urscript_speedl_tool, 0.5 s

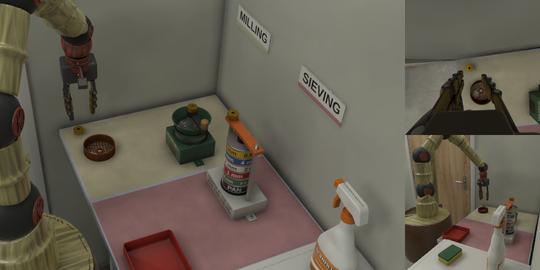R -281 983 1267, -4 99 12, 94 0 33, 48. Camera 1088, 4 64 77, 100 -7 0

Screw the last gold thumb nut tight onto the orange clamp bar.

speedl(in_tool([0.021, -0.017, 0.051, 0.00, 0.00, -0.02]), a=5)
rq_move(162)
